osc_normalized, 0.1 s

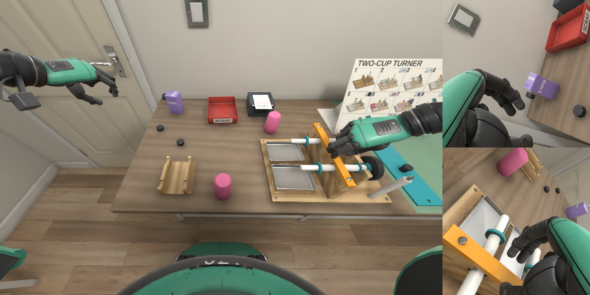R 379 -356 145, 23 1 -97, 0 100 1, 32, tips 15 23 124, 24 70 125, 6 70 125, -10 41 64, -21 38 58. L 520 349 242, 41 7 -91, -68 69 -25, 32, tips 15 -23 124, 23 -70 125, 6 -70 125, -10 -40 66, -22 -39 59. Base. Head 0 46. Camera 123 0 495, 62 0 -78, 0 -100 0

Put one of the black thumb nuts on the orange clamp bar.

[0.000, 0.001, 0.022, 0.000, 0.000, 0.000, 0.33, 0.000, 0.000, 0.000, 0.000, 0.000, 0.000, 0.000, 0.000, 0.000, 0.000, -0.001, 0.006, 0.000, 0.000, 0.000, 0.000, 0.000, 0.000, 0.000, 0.000, 0.000, 0.33, 0.000, 0.000, 0.000, 0.000, 0.000, 0.000, 0.000, 0.000, 0.000, 0.000, 0.000, 0.000, 0.000, 0.000, 0.000, 0.000, 0.000, 0.000, 0.000, 0.000]
